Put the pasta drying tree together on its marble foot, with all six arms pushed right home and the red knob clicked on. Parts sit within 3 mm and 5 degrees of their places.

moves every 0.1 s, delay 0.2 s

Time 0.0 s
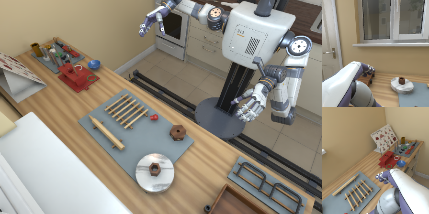C552 R492625467492566425403513521096t515488623i521606624m504606625r487607622l472604602e517627573 L579648367428567481515542589096t515512623i521394624m504394625r487393622l472396602e664697394

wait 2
Ri501500500r500489501l500498501
Ri502500500m501500500r500458494l502476507
Ri502500500m502500500r502437467l506446496
Rm502500500r503449447l507439468
Rr502477457l505461455
Rl501489465
Rl500500486
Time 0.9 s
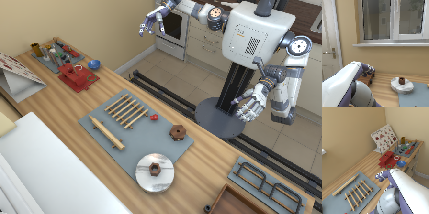C552 R492625467492566425403513521096t515488623i523605624m506606625r489543590l477550597e517627573 L579648367428567481515542589096t515512623i521394624m504394625r487393622l472396602e664697394

Rr500500498l501500496
Rr500500498l501500498
Rr500500498l501500498 Li501500500r500511501l500502501
Rr500500498 Li502500500m501500500r500542494l502524507
Rl500500499 Li502500500m502500500r502563467l506554496
Rr500500498 Lr503551448l507561468
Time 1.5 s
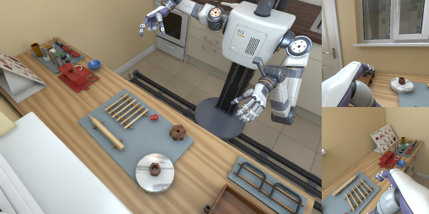C552 R492625467492566425403513521096t515488623i523606624m506606625r490539569l479538561e517627573 L579648367428567481515542589096t515512623i522395624m504394625r487401622l472398603e664697394

Rr500501499l500501499 Ll505539455
Rr500501499 Ll501511465
Ll500500486
Lr500499495l501500495
Ll501499496 B500499503
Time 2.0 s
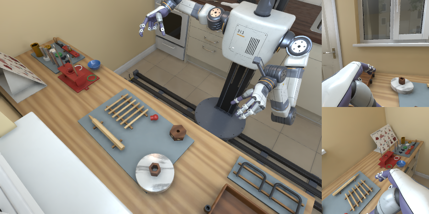C552 R492625467492566425403513521096t515488623i523606624m506606625r490540567l479539560e517627573 L579648367428567481515542589096t515512623i523394624m506394625r490461571l479462566e664697394

Lr500500498l501500498 B500497512
Lr500500499l500499499 B500494524
B500490536
B499487548
B499484557
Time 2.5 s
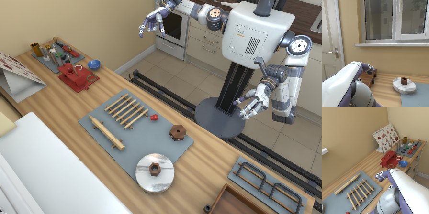C552 R492625463495566425403513518096t515488623i523606624m506606625r490540567l479539560e513627569 L583648365429567478512542590096t515512623i523394624m506394625r490460567l479462560e666697396

B498482566
B497480571
B496479577
B494478579
B493478580
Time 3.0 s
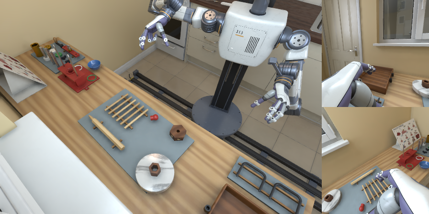C552 R496625438511566426401513497096t515488623i523606624m506606625r490540567l479539560e494627546 L606648362435567464493542590096t515512623i523394624m506394625r490460566l479461560e681697410

B492479579
B491481576
B491483570
B491485565
B491487556
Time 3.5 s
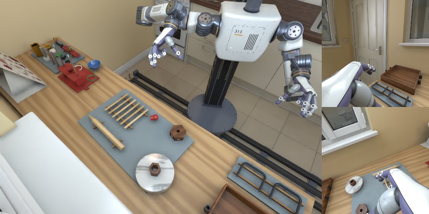C552 R513625408534566433407513466096t515488623i523606624m506606625r490540567l479539560e477627507 L641648370449566445465542584096t515512623i523394624m506394625r490460566l479461560e699697441

B493490546
B494493535
B496496523
B498497511
hold
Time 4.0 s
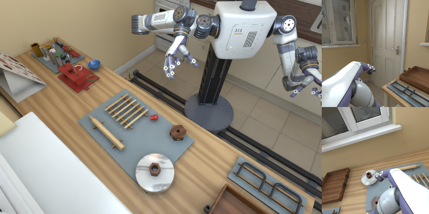C552 R528625396545566440414513451096t515488623i523606624m506606625r490540567l479539560e475627489 L660648380460567437451542576096t515512623i523394624m506394625r490460566l479461560e704697458

hold
hold
hold
hold
hold
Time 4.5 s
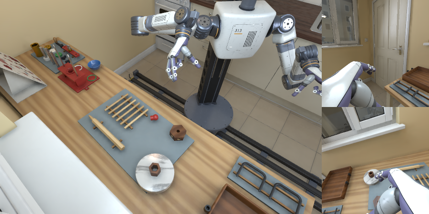C552 R528625395545566440415513450096t515488623i523606624m506606625r490540567l479539560e475627489 L661648381460567437450542576096t515512623i523394624m506394625r490460566l479461560e704697459

hold
R501500500500500499500
R504500498500499497500
R508501495500498493500
R513501493501497488500
R518500491501496483500
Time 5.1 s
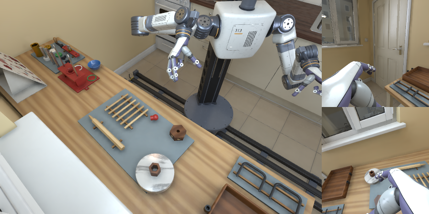C552 R530625394550563441416517448096t515488623i523606624m506606625r490540567l479539560e475627488 L661648381460567437450542576096t515512623i523394624m506394625r490460566l479461560e704697459

R524499489501495478500
R527497488502496473500
R529494487504496468500
R530489485505496463500
R529484483506496459500
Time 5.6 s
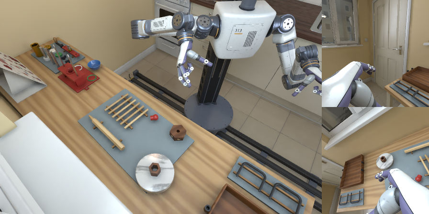C552 R542623389573542446431547444096t515488623i523606624m506606625r490540567l479539560e475629485 L661648381460567437450542576096t515512623i523394624m506394625r490460566l479461560e704697459

R527478482507498454500
R521473479510499450500
R512469476513500446500
R502467471515502442500
R489468466517503439500e506518485
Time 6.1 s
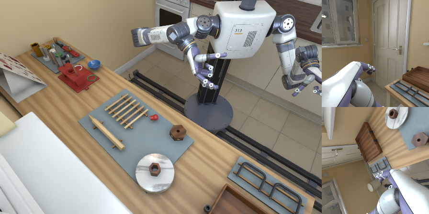C552 R556610380585481451492588452096t515488623i523606624m506606625r490540567l479539560e477635476 L661648381460567437450542576096t515512623i523394624m506394625r490460566l479461560e704697459

R475472460519504436500e507517485
R461481454522506434500e508520485
R448495449524507432500e509521485
R438510447524509431500
R432520447523511432500
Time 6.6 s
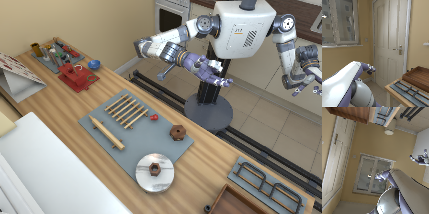C552 R542594358523433429581553476096t515488623i523606624m506606625r490540567l479539560e480645468 L661648381460567437450542576096t515512623i523394624m506394625r490460566l479461560e704697459

R432522452519512434500
R436521459514513437500e514512478
R443525464512514440500e515507476
R450532470510515442500e516504474
R459539475509516444500e516503476
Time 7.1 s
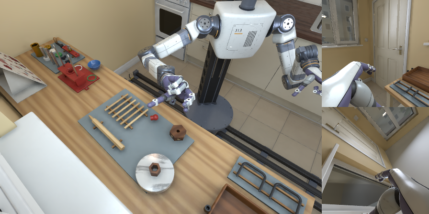C552 R504606333448483416579453461096t515488623i523606624m506606625r490540567l479539560e486654458 L661648381460567437450542576096t515512623i523394624m506394625r490460566l479461560e704697459

R467544480508516447500e516501476
R477547485508517450500e517499476
R486548490508518453500e517497477
R494546494508519457500e517496479
R500542498508519462500e516494480
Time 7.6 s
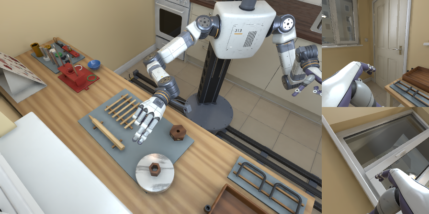C552 R486632323445553436496421439096t515488623i523606624m506606625r490540567l479539560e494655446 L661648381460567437450542576096t515512623i523394624m506394625r490460566l479461560e704697459

R506539501508518467500e516495481
R509534505508518471500e515496484
R512530507508517474500e514495485
R513525508507516478500e512493487
R513520508507514482500e511494489
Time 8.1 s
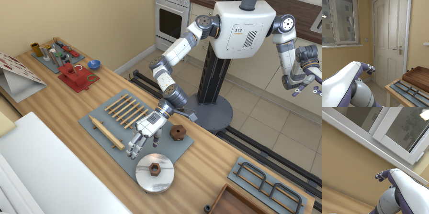C552 R490656324477589461429457445096t515488623i523606624m506606625r490540567l479539560e504653434 L661648381460567437450542576096t515512623i523394624m506394625r490460566l479461560e704697459

R512516508507512486500e510494490
R511513507506510489500e508495492
R509510506504508491500e506496493
R506506504503506494500e505497495
R503503502502503497500
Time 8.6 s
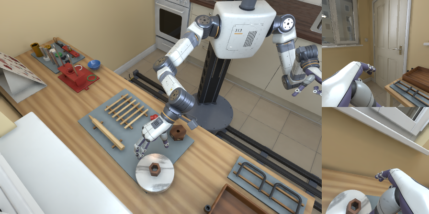C552 R496664328492596473411481458096t515488623i523606624m506606625r490540567l479539560e508650430 L661648381460567437450542576096t515512623i523394624m506394625r490460566l479461560e704697459

R502501501501501499500
hold
hold
hold
R499510498t500510501i500486501m500489500
R499522495t500512501i500485501m500488500
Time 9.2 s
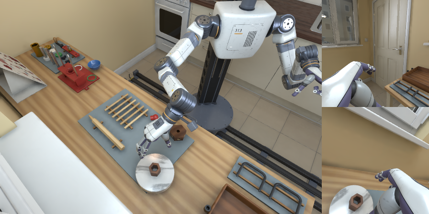C552 R498665329495597475409486461096t515488623i523606624m506606625r490540567l479539560e509650429 L661648381460567437450542576096t515512623i523394624m506394625r490460566l479461560e704697459

R498533492t500513501i501487500m500488500
R497536490t500512500i501496500m500488500
R498532492t500506500i500495500m500495500
R499523494t500505500m500495500
R500512497t500505500r500500499
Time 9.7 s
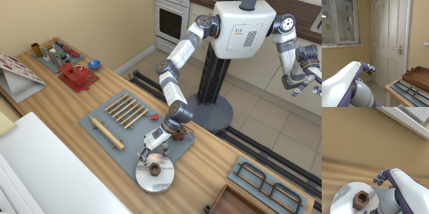C552 R497680325496597476409486461068t515506624i524589625m506588625r490540567l479539560e512655429 L661648381460567437450542576096t515512623i523394624m506394625r490460566l479461560e704697459

R500504499t501516499i500493500m500492499r500500497l500500498
Rt500505500i500497500m500497500r500500499l500500499
Rt500497500i500501500m501500500r500500501l500500501
Rm500503500l500500501
hold
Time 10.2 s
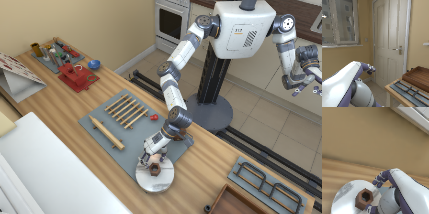C552 R496684325495597475409486461052t515515624i524582625m506583625r490540565l479539559e513656428 L661648381460567437450542576096t515512623i523394624m506394625r490460566l479461560e704697459

Rt500498500
hold
R500501500t500499500
R500507498500501499500
R500515496
R500519494
R499520495
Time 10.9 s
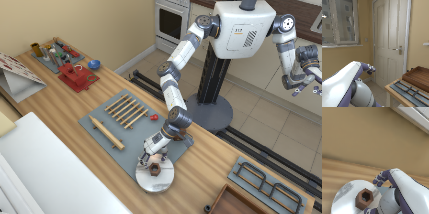C552 R496685324496597475409487462062t515508624i523585625m506586625r490540566l478539560e514657428 L661648381460567437450542576096t515512623i523394624m506394625r490460566l479461560e704697459

R500518495
R500517496
R500511497
hold
hold
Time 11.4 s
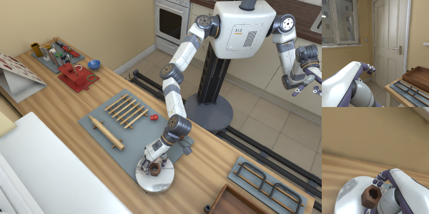C552 R496694322496597476409487462062t515508624i523585625m506586625r490540566l478539560e517659427 L661648381460567437450542576096t515512623i523394624m506394625r490460566l479461560e704697459

Rt500504500i500497500m500497500
Rt500505500i500495500m500495500
Rt500505500
Rt500504500i500495500m500495500
Rt500504500i500495500m500495500
Rt500504500i500495500m500495500
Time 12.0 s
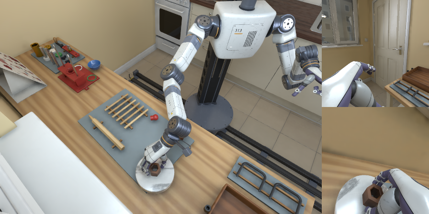C552 R496695322496597475409487462054t515513624i523581625m506581625r490540566l478539560e517659427 L661648381460567437450542576096t515512623i523394624m506394625r490460566l479461560e704697459

Rt500504500i500495500m500495500
Rt500504500i500495500m500496500
Rt500504500i500498500m500496500
Ri500498500m500499500
R500500500t501520496i499490498m500492498r500501498l501500498
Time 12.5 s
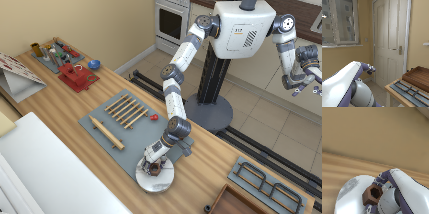C552 R496695322496597475409487462042t515517625i524574626m506574625r490540566l478539560e517659427 L661648381460567437450542576096t515512623i523394624m506394625r490460566l479461560e704697459

Rt503535489i498482495m500484494r500500497
Rt504541485i498479494m500481493r500500497l501500497
Rr500500497
Rt504541484i498477493m499479492r500500497l501500497
Rr500500497
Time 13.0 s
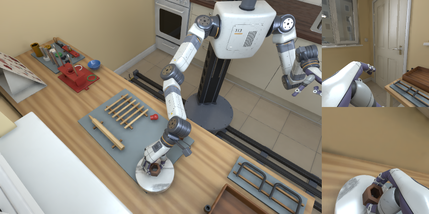C552 R496695322496597476409487462038t515520624i523573625m507573625r490540563l479539557e517659427 L661648381460567437450542576096t515512623i523394624m506394625r490460566l479461560e704697459

Rr500500497l500500498
Rr500500497l500500498
R500495500
R500490501r500501498l500501498
R497487504500499500500
R493484508499497500500
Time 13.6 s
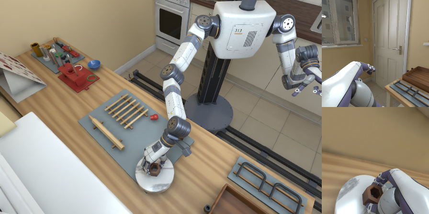C552 R496695322496597476408487462038t515520624i524573625m506573625r490540559l479539553e517659427 L661648381460567437450542576096t515512623i523394624m506394625r490460566l479461560e704697459

R488483514498495501500i498478494r500501499l500501499e476498515
R486484517498494501500
R488483515499495500500
R493488511499497500500t505542483m499480492r499501499l500501499
R497493506
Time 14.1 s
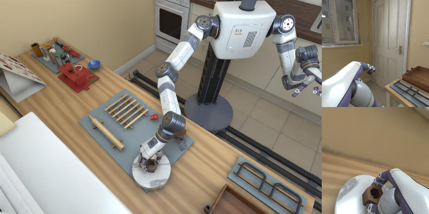C552 R492693326498597476411487456038t515520625i524572625m506572625r490541557l478541551e509659432 L661648380460567437450542576096t515512623i523394624m506394625r490460566l479461560e704697459

R500499504500499500500
R500499502
R501499503
R502497503
R502495502
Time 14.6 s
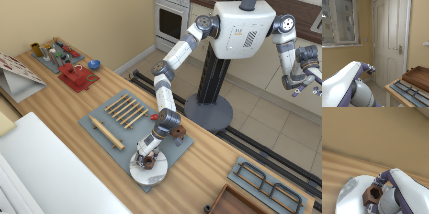C552 R489694328499597476412487453038t513519625i524572625m506573625r490542556l478542551e506660435 L661649380460567437450542576096t515512623i523394624m506394625r490460566l479461560e704697459

hold
hold
R502500501t504536488i498481495m499482494r500501500
Rt502516497i499492499m500492498
Rt500499500i500501500m500501500r500499500
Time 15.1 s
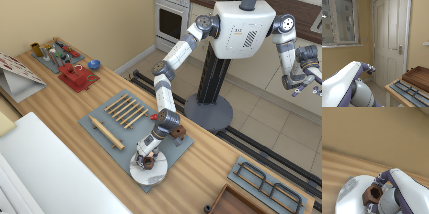C552 R489695328499597476412488453038t514520624i524572626m506573625r490542556l478542551e506660435 L661648381460567437450542576096t515512623i523394624m506394625r490460566l479461560e704697459

Rt500497500i500502500m500502500r500499500
Rt500496500i500504500m500504500
Rt501490499i500509499m500509499r500500503l500499503
Rt501494500i500509499m500509499r500499504
Rt501498500i500503500m500504500r500497505l501498506
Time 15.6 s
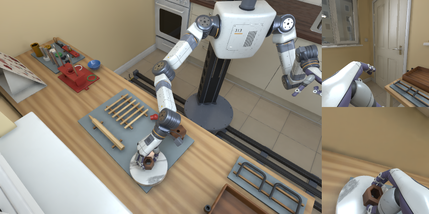C552 R490694328499597475412487453049t514514624i524578626m506579626r490542557l478542551e506660435 L661648381460567437450542576096t515512623i523394624m506394625r490460566l479461560e704697459

Rt501499500i500501500r500499506l501499503
R500493503t501500500m500499500l501498503
R500483505r500501503l501499503
R500476507500500499500r500500502
R499476507499499497500
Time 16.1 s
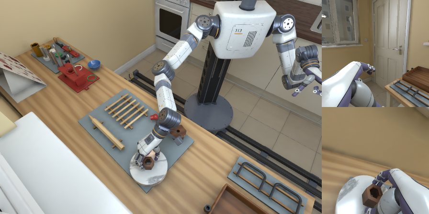C552 R490693329499597475412487453057t515511624i524583625m506583625r490540564l479539557e506660436 L661648381460567437450542576096t515512623i523394624m506394625r490460566l479461560e704697459

R495481508498497493500r500500501l500500501
R490487510497495488500t500504500i500496500m500496500
R485491513496495484500i500495500m500495500
R483491514496494483500t500507500i499497500m500497500r500500499
R481492516495494483500t500504500i500495500m500495500r500501500
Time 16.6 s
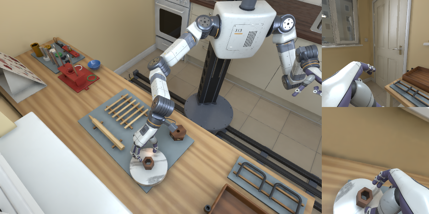C552 R487683334512595472414496450054t515512624i524581625m506581625r490540566l479539559e500658440 L661648381460567437450542576096t515512623i523394624m506394625r490460566l479461560e704697459

R479493516494494483500t500504500i500495500m500495500r500501500e480495524
R477495518494494483500t500503500i500495500m500495500r500500501
R475495519493494483500t500504500i500495500m500495500
R472498521492494485500t500504500m500497500
R467500525491494486500t500506499i500497499m500497499r500500499
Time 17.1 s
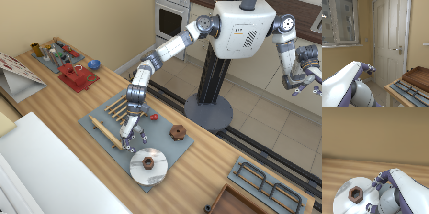C552 R478679342543584466422516440040t515519624i524574625m506574625r490540566l479539559e490656452 L661648381460567437450542576096t515512623i523394624m506394625r490460566l479461560e704697459

R463504530489495492500t500501500i500499500m500499500
R460507533489498499500t500504500i500498500m500497500
R464509531491500507500t500499501i500501501m500501501
R469510528493501513500t500499500m500501500
R475511525495501517500i500501500
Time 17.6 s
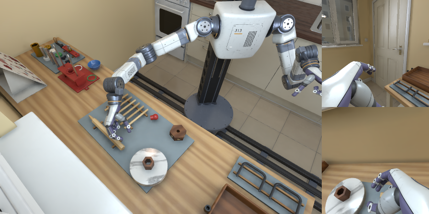C552 R460680356556570456429514431031t515524624i524570625m506570625r490540566l479539559e482656468 L661648381460567437450542576096t515512623i523394624m506394625r490460566l479461560e704697459

R480510522496502518500e490487532
R483510520498502518500e495497526
R484511519499502518500e499505523
R484511518499502519500
R485510517499502519500
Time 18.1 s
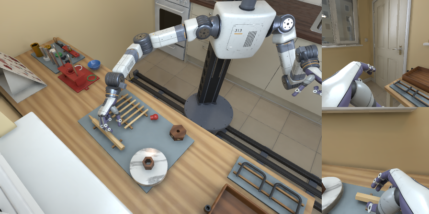C552 R446686369528581449427484433034t515522624i524571625m506571625r490540566l479539559e477652488 L661648381460567437450542576096t515512623i523394624m506394625r490460566l479461560e704697459

R486509516499502518500
R486510516499502518500
R488510513500502518500
R490510510500502516500
R493508505500502513500
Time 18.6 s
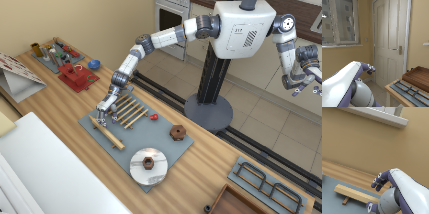C552 R438691378498585448435459436034t515522624i524571625m506571625r490540566l479539559e480661497 L661648381460567437450542576096t515512623i523394624m506394625r490460566l479461560e704697459

R496507502500501510500
R499504500500500506500
hold
hold
hold
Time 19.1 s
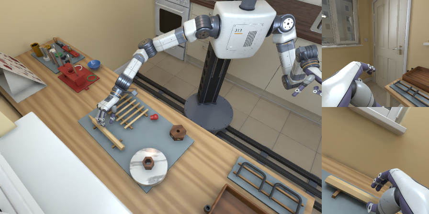C552 R435693379485584448441450437034t515522624i524571625m506571625r490540566l479539559e482668498 L661648381460567437450542576096t515512623i523394624m506394625r490460566l479461560e704697459

R499506494
R498512489
R497515486
R497515488
R498514490
R498513492
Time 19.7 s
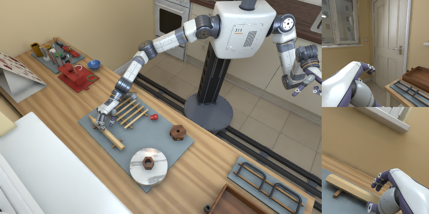C552 R435698374485584448441450437034t515522624i524571625m506571625r490540566l479539559e483669493 L661648381460567437450542576096t515512623i523394624m506394625r490460566l479461560e704697459

R498508495
hold
hold
Rt500505500i500495500m500495500
hold
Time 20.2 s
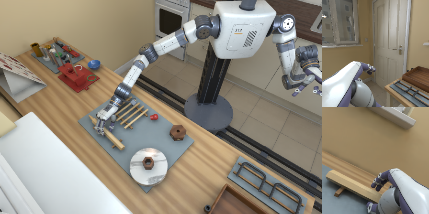C552 R434703372485584448441450437034t515522624i524571625m506571625r490540566l479539559e484671490 L661648381460567437450542576096t515512623i523394624m506394625r490460566l479461560e704697459

Ri500495500m500495500
Rt500504500i500495500m500495500
Rt500504500i500495500m500495500
Rt500501500i500495500m500495500
Rt500504499i499498499m500499499
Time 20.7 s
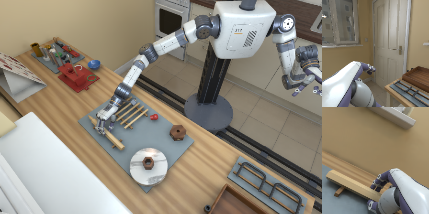C552 R434703372485584448441450437022t515527624i524564626m506565625r490540566l479539559e484671490 L661648381460567437450542576096t515512623i523394624m506394625r490460566l479461560e704697459

Rt501512497i499496498m500496498r500500498l500501498
Rt502520494i499493497m500493496r500500497l501500497
Rt502520493i499491497m500491496r500500497l501500497
Ri499490497r500500497l501501497
Rt501519494r500500497l501500498
Rr500500497l500500498
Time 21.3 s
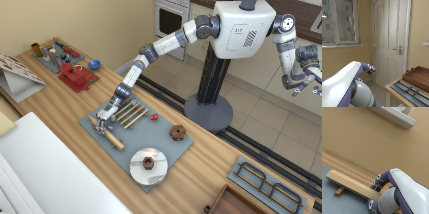C552 R434703372485584448441450437019t515529624i524563625m507563625r490540563l479539557e484671490 L661648381460567437450542576096t515512623i523394624m506394625r490460566l479461560e704697459

Rr500500497l500500498
hold
R501498500t502519494r500501497l500501498
R501490500e494490501
R501481500501500501500e492485503
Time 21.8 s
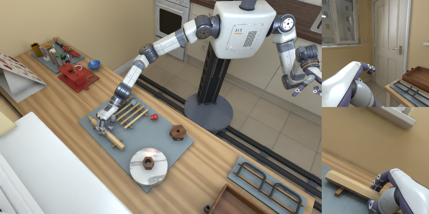C552 R434703372485584448441450437019t515529624i524563625m507563625r490540559l479540553e484671490 L661648381460567437450542576096t515512623i523394624m506394625r490460566l479461560e704697459

R504475497504499505500e493485500
R508475494506498509500r499501499l500501499
R514475489509498513500
R518476486511498515500
R521476485511497516500r500502499l500501500
